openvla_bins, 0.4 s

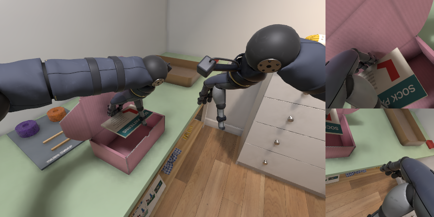R 135 9 449, 0 82 57, -24 -55 80, 96, tips 15 -12 123, 21 106 124, 4 106 125, -13 107 122, -28 104 102. L -111 28 550, -3 82 58, 86 31 -41, 96, tips 14 12 123, 21 -106 124, 4 -105 125, -12 -105 122, -28 -100 104. Base. Head -14 35. Camera 1270, 0 -82 -57

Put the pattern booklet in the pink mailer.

128 128 128 128 128 128 255 128 128 128 128 128 128 128 128 128 128 128 128 128 128 128 128 131 141 129 124 126 234 128 128 128 128 128 128 128 128 128 128 128 128 128 128 128 128 128 128 128 128
